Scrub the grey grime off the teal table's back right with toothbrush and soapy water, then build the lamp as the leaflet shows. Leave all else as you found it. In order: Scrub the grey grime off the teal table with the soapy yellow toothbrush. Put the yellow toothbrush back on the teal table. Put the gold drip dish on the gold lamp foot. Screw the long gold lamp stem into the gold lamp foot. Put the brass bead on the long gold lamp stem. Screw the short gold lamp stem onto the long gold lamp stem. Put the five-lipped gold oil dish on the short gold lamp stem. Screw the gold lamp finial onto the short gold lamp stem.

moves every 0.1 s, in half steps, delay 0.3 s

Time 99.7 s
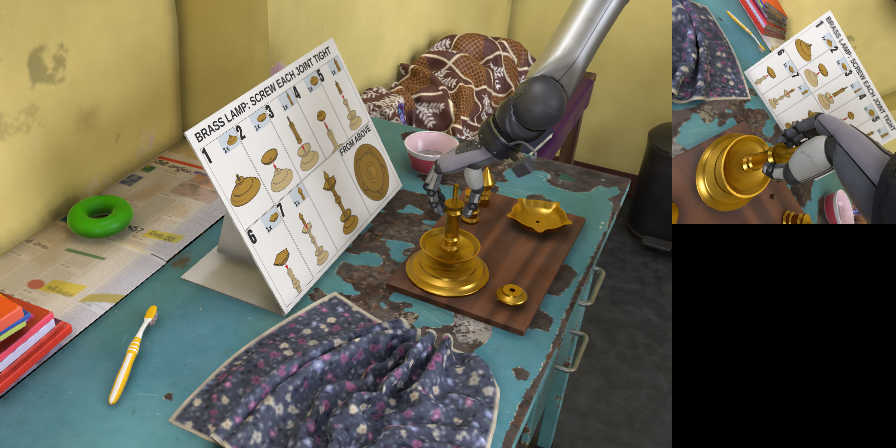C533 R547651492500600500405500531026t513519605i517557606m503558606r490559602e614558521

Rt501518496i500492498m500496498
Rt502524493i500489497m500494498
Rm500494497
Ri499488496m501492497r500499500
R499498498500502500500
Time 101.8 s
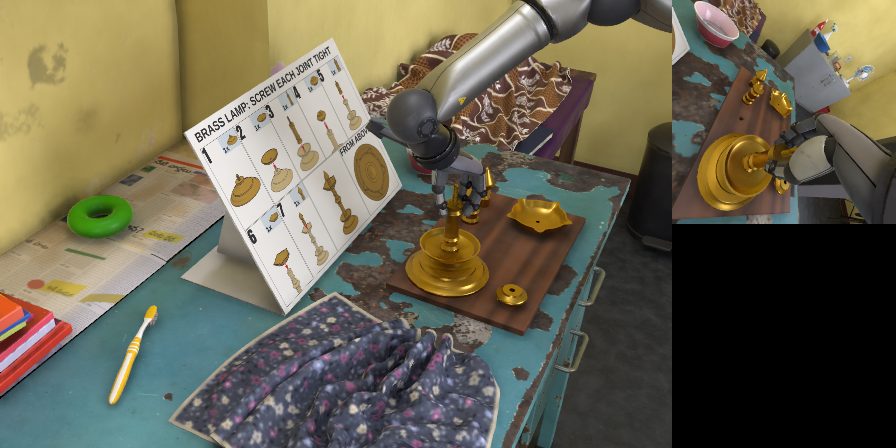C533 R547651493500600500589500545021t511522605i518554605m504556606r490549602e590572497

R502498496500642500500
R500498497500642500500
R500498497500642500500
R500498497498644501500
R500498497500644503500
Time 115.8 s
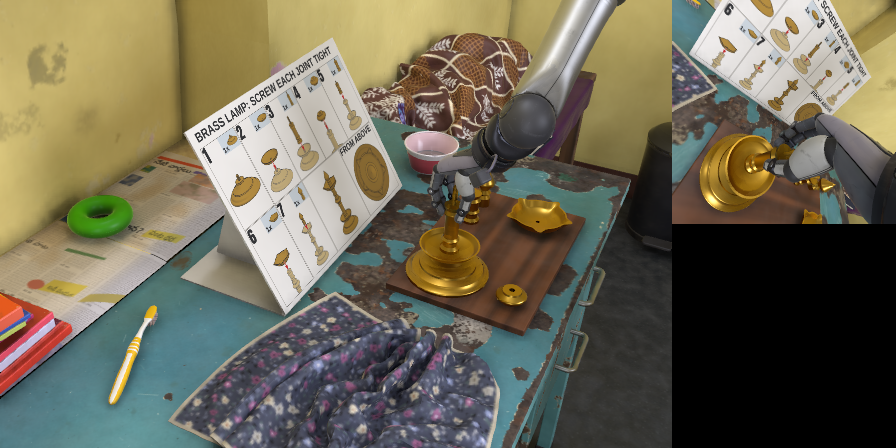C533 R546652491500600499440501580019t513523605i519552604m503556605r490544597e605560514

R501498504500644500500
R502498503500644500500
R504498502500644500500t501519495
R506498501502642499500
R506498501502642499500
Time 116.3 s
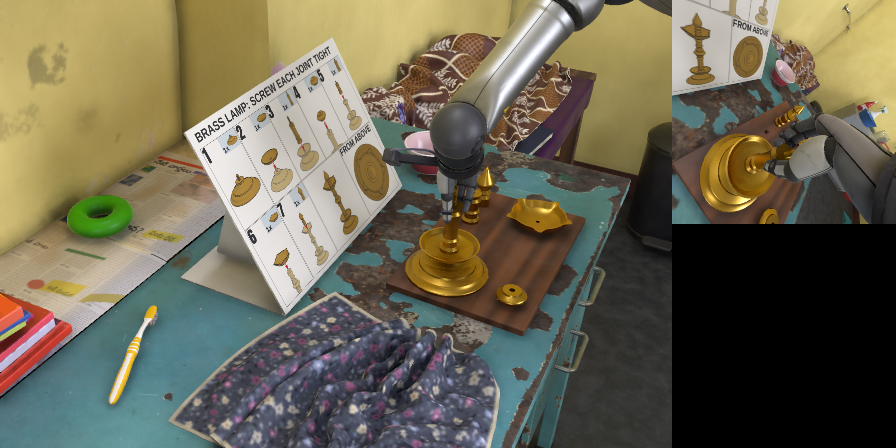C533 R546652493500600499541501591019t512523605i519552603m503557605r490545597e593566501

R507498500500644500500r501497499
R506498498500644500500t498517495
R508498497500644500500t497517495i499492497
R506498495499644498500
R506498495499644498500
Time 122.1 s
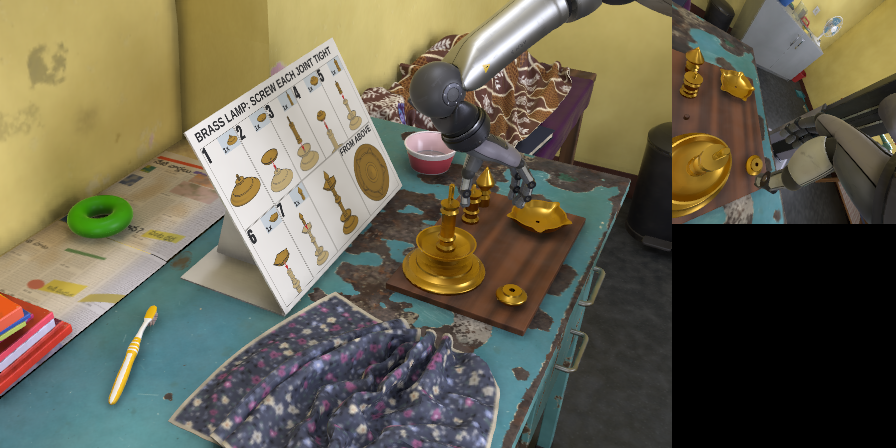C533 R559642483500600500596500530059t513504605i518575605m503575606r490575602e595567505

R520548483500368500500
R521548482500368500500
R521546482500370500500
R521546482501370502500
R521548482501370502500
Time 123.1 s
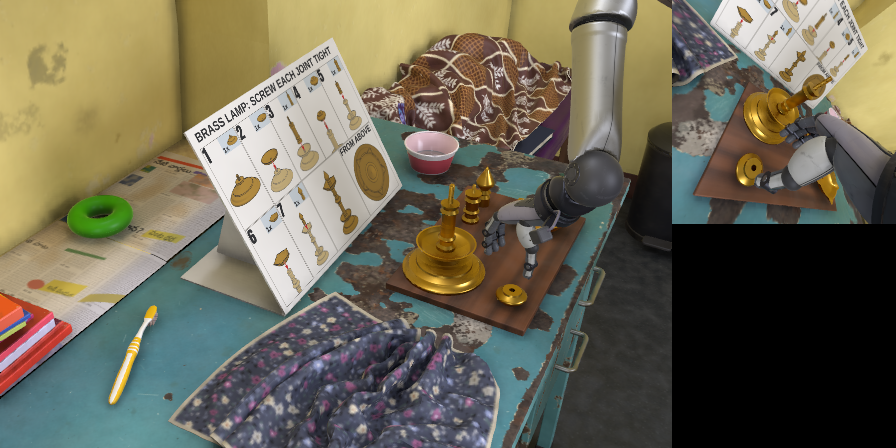C533 R567664476500600501433500574059t513504605i518575605m503575606r490575602e598565508

hold
hold
hold
hold
hold
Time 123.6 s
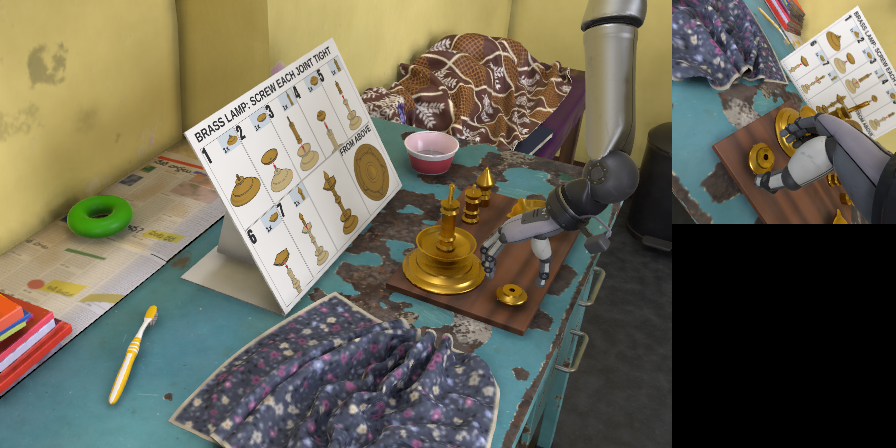C533 R569668474500600500405500532059t513504605i518575605m503575606r490575602e602566513

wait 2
R500520497
R499540498
R500548500
R500542500
R502524499
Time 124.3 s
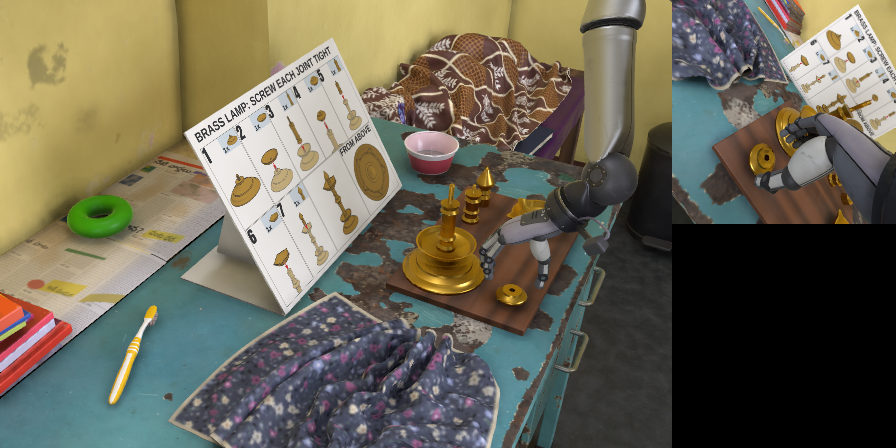C533 R569670474500600500405500532059t513504605i518575605m503575606r490575602e601566512

hold
hold
R502500499
hold
Rt500502500i500496500m500496500r500495500
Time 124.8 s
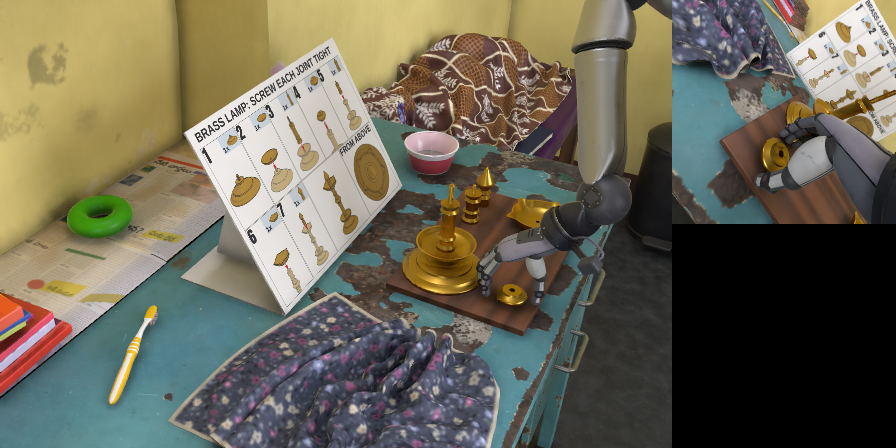C533 R569677475500600500405500532059t513504605i518575605m503575606r490575602e598572510

Rt500503500i500495500m500495500
Ri500495500m500495500r500495500
Rt499503500i500495500m500495500r500495500
Rt499503500i500495500m500495500r500495500
Ri500495500m500495500r500495500
Rt500503500i500499500m500495500r499495500
Rt500499500i500501500m500499500r499495500
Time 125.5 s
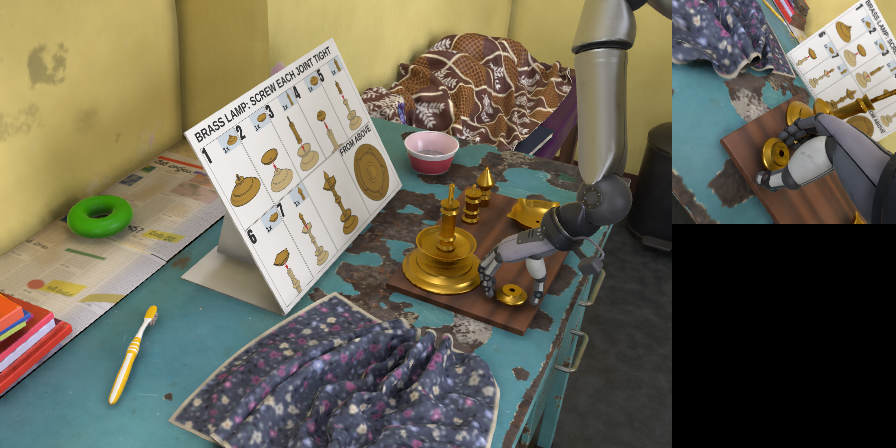C533 R569677475500600500405500532051t513507605i518569605m503570606r490570602e598572510

Rt500504500i500497500m500499500
Rt501510499i500494499m500497499r500498500
Rt501514498i500491499m500495498
hold
Rt501514498i499490499m500493499r500497500
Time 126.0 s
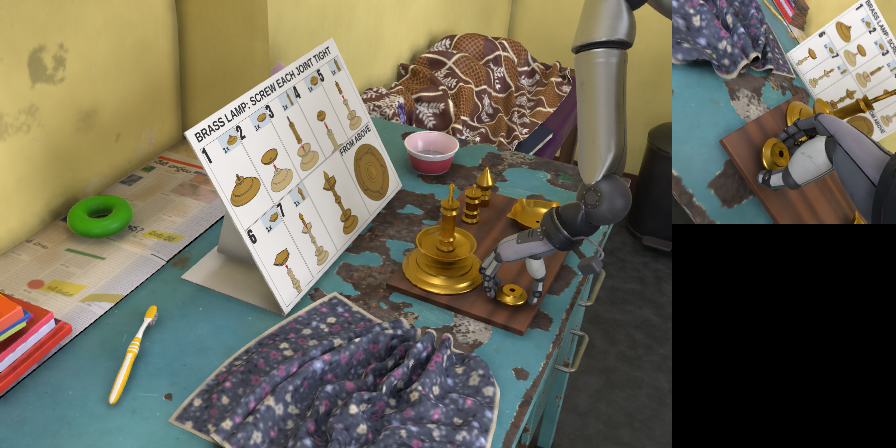C533 R569677475500600500405500532047t512508605i518567605m503567606r489562602e598572510

hold
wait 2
R500494497
R500474497
R500448500
R490414507e538436531
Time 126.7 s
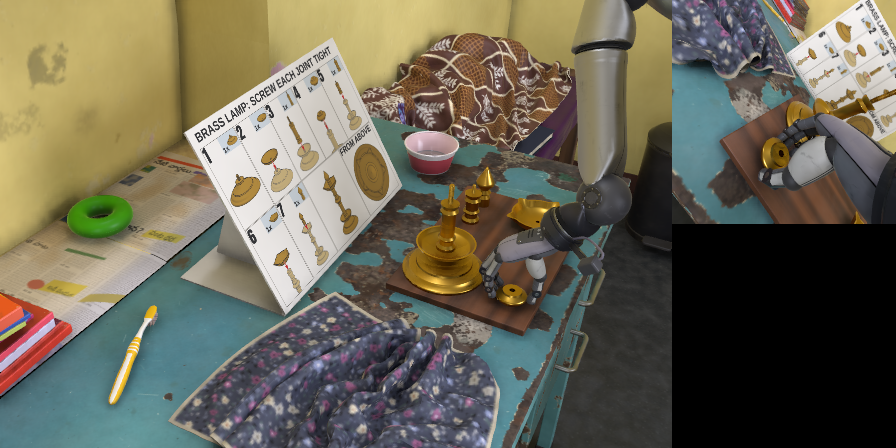C533 R569677475500600500405500532043t513510604i517566605m503565606r489559602e598572510

R479390516
R466374525t500515498
R460368533
R452366536e574404512
R447372540e568412501
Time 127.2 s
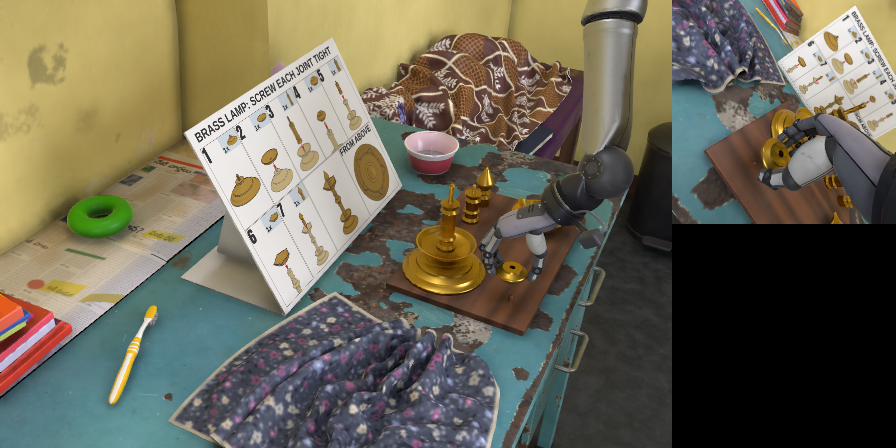C533 R567665476500600500405500532043t513510604i517565605m503565606r489559602e604562514

R433402551e545438493
R422438559e516464488
R430478553
R449502539
R473508520
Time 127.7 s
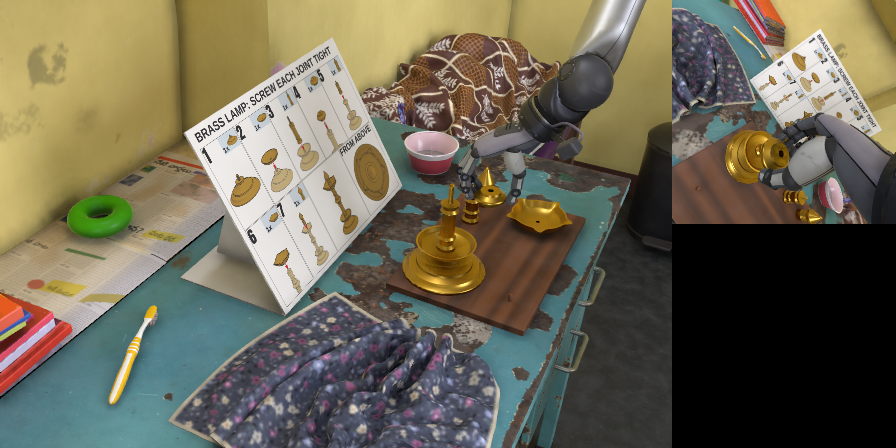C533 R556638485500600499405500532043t513510604i517565605m503565606r489559602e618543517

R490504507
hold
hold
Rt499515498
hold
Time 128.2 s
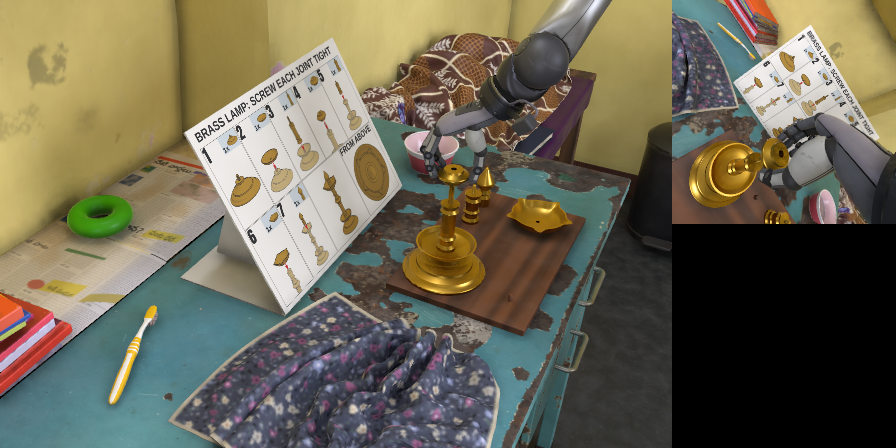C533 R546636493500600500405500532043t512510604i517565605m503565606r489559602e616542515

hold
hold
hold
hold
hold
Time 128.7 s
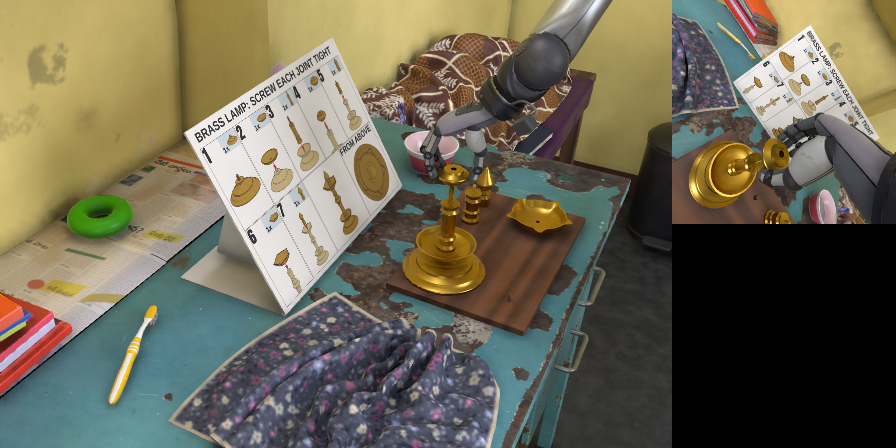C533 R546637493500600500405500532043t511510604i517565605m503565606r489559602e616543515

hold
R502496496
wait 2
Rt502515498
hold
R502498499
R500502500501500502500
R500504500
R500506500
R502504499
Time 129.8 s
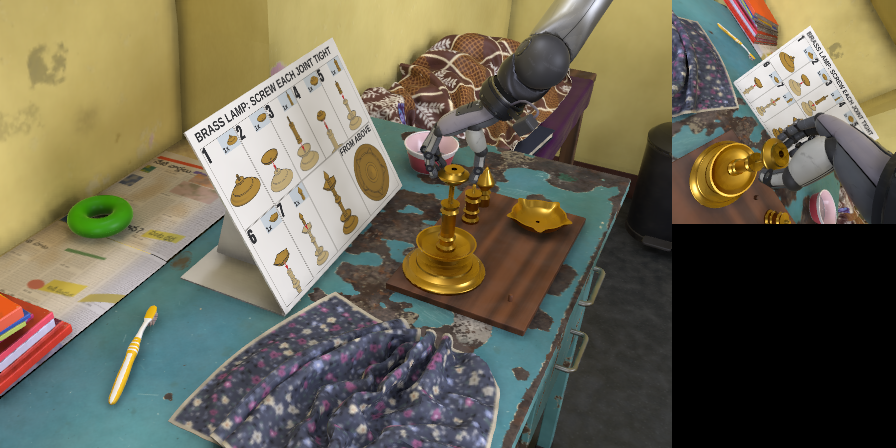C533 R546636493500600500405500532043t512510604i517565605m503565606r489559602e616542515

R502502499
R502500499
R502500499
R500502497
R500502497
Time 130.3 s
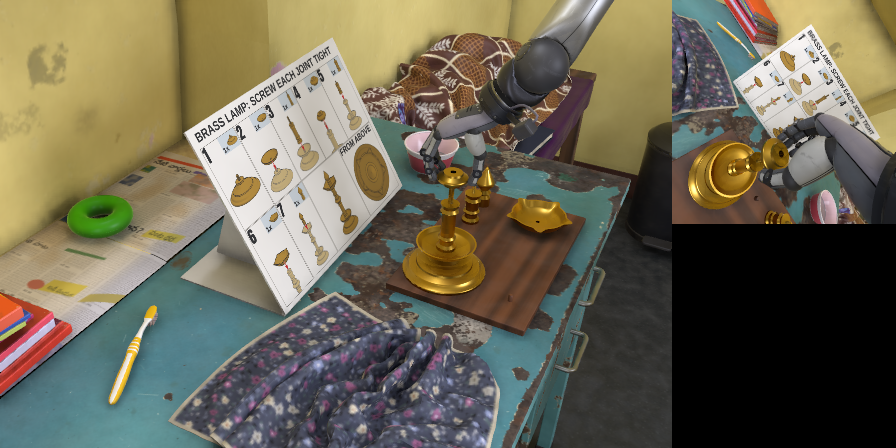C533 R546638493499600500405499532043t512510604i517565605m503565606r489559602e616544515

R502502499
R502506499
R502510499
R500510497
R502510499
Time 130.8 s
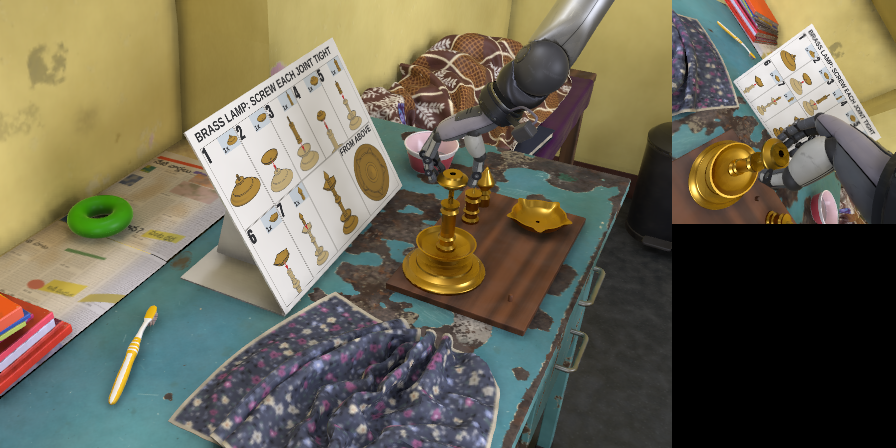C533 R546638493499600500405499532043t512510604i517565605m503565606r489559602e615544515

R503510498
R502512499
R500510497
R500510497
R502510496
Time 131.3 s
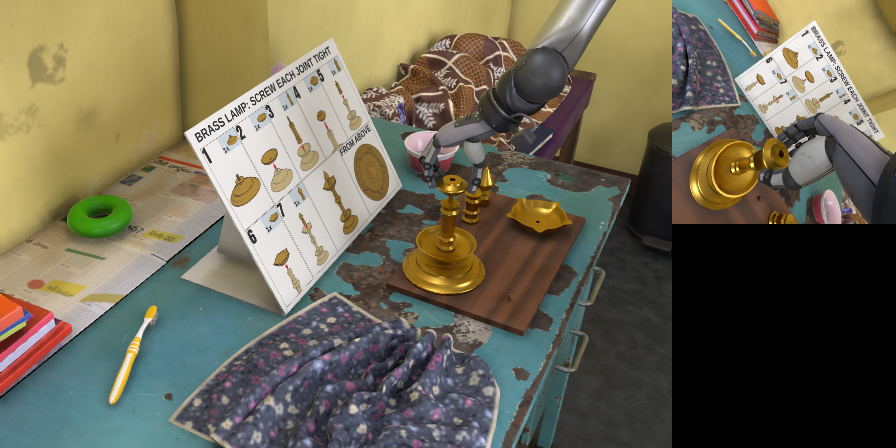C533 R546641493499600500405499532043t512510604i517565605m503565606r489559602e614546516

R502510499
R502510499
R502510499
R502506499t500515498m501494498
R500502497
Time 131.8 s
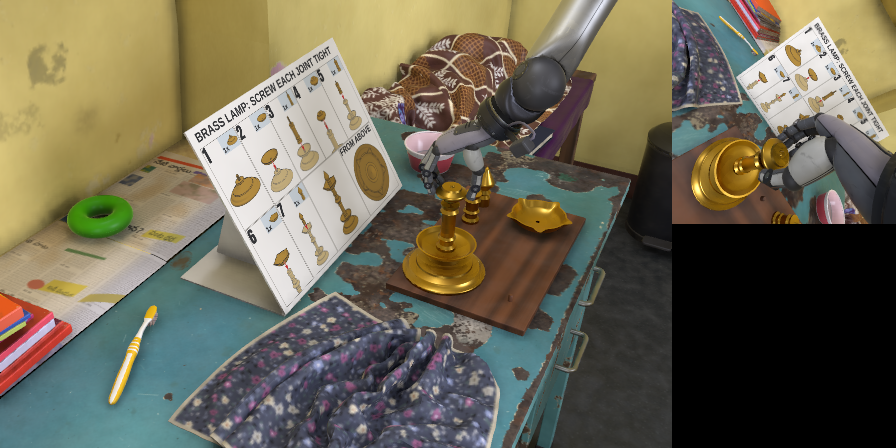C533 R546644493499600500405499532043t512510604i517565605m503565606r489559602e613548516

hold
hold
hold
R502498499t500507500i500495500m500497500
Rt501500500i500500501m500499500
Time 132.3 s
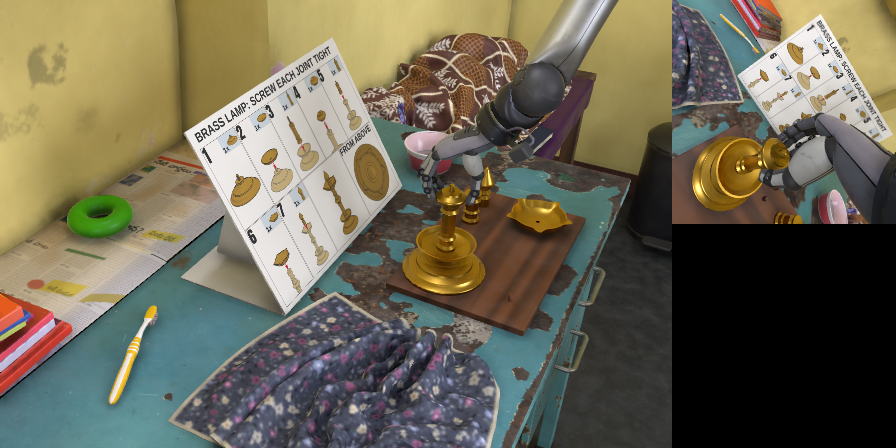C533 R546646493499600500405499532043t512510604i517565605m503565605r489559602e612549516

Rt500499500i500502500m500502500r500502500
Rt500498500i500503500m500503500r500503500
Rt500497500i500504500m500504500r500505500
Rt500493500i500508500m500508500r500512500
Rt501492500i500510500m500511500r500517500
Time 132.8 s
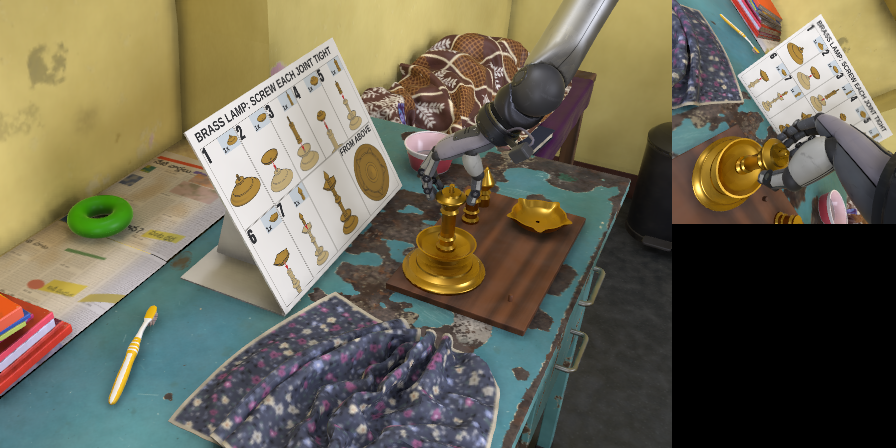C533 R546646493499600500405499532046t512508604i517567606m503566606r489559602e612549516

Ri500508499r500515500
Rt501497500
hold
hold
Rt500501500
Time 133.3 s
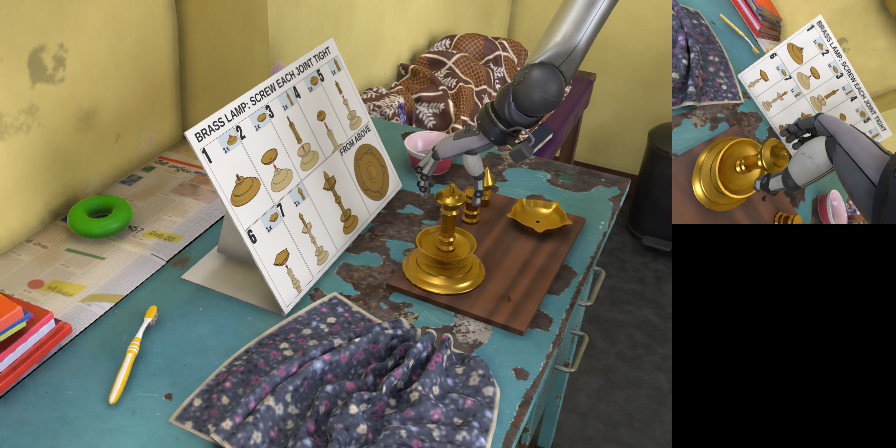C533 R546646493499600500405499532065t512500605i518577606m503578606r489576602e612549516

R502486499
R503464498
R511446514e538468507
R525442544e560464520
R538460577e575476533
R549492601e576494541
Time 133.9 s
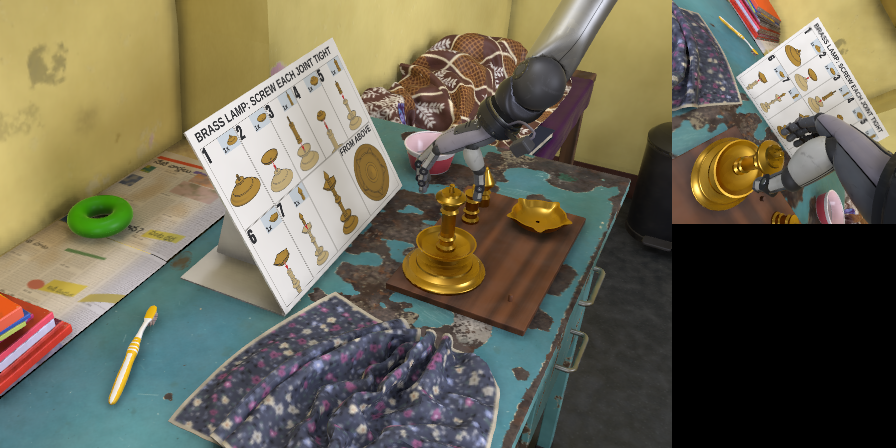C533 R546643493499600500405499532066t513500605i518579605m503579606r489579602e613547516

R550532610e561518541
R549566605e538534537
R543582593e517542530
R537582580500500497500e510548527
R531568562e506542521
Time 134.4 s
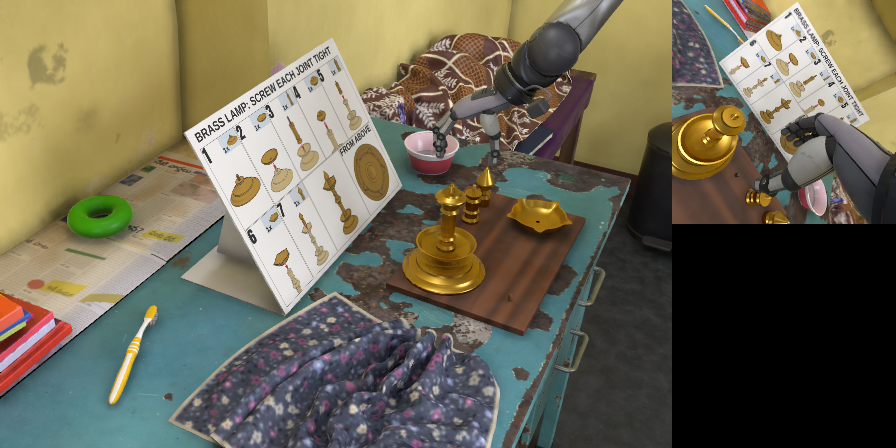C533 R554640512499600500405499532066t513500605i518579605m503579606r489579602e628544523

R524550545e505534516
R514530529
R508516514
hold
hold
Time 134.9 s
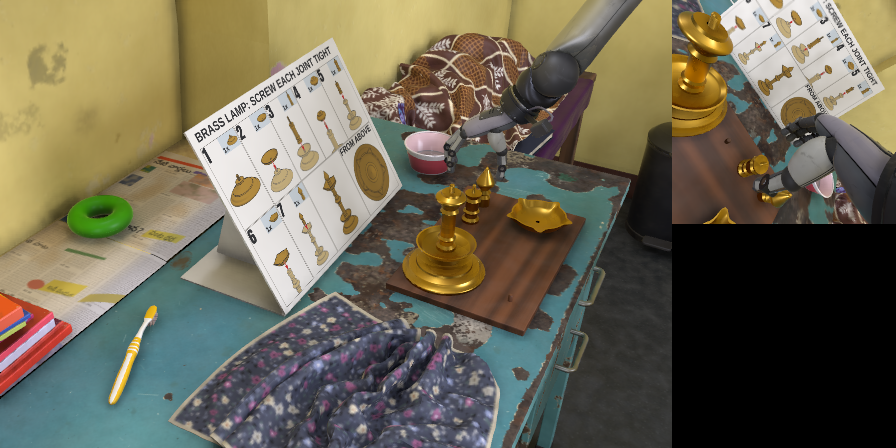C533 R562655527500600500405500532066t513500605i518579605m503579606r489579602e631553528

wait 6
R499514498t500508500i500491500m500492500r500491500
R499532498t500512500i500487500m500489500r500488500
R499546498t500511500i500489500m500489500r500489500
R500548500t500503500i500498500m500499499
R502542499t500510499i500495500m500497499
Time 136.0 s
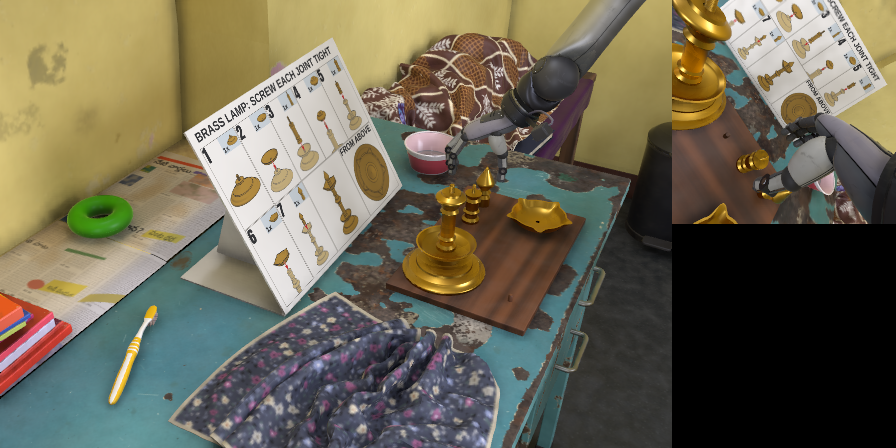C533 R562657529500600500405500532064t513501605i517577605m503578606r489578602e631555529

R502532499t500501500i500499500m500499500
Rt500508499i500494500m500495500
Rt500498500i500501500m500498500
R500500497
hold
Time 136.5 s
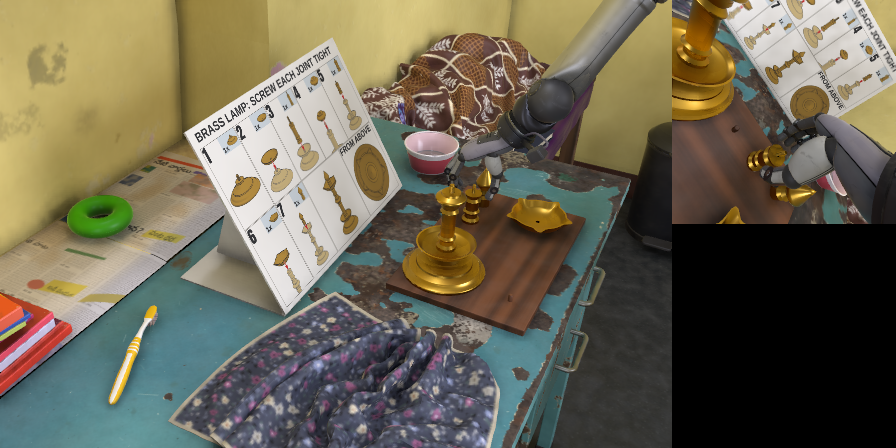C533 R562667529500600500405500532039t513515604i517565605m503568605r489567602e631565532

hold
Rt500504500i500496500m500496500r500496500
Ri500495500m500495500r500495500
Ri500495500r500495500
Rt500504500i500495500m500495500r500495500
